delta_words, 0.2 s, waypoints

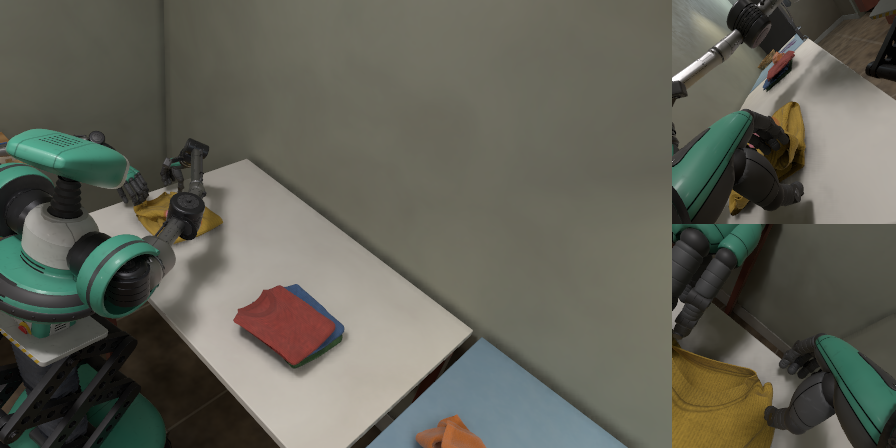R -372 1152 1548, 2 100 -3, -78 3 62, 52, tips 15 13 124, 21 81 126, 4 80 125, -12 81 121, -28 83 109. L -481 1148 1425, 34 92 -18, -73 38 57, 52, tips 15 -13 124, 21 -81 125, 4 -80 125, -12 -81 122, -27 -83 109. Base. Camera 1197, 11 61 78, 98 -18 0

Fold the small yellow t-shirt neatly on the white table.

R left 3 up 12 away 2 tipaway 1 tipleft 2t500499500i500500500m500500500r500499500l500500500 L left 1 up 13 away 3 tipaway 2 tipleft 2 open 1t500501500i500500500m500500500r500500500l500501500 B500501500
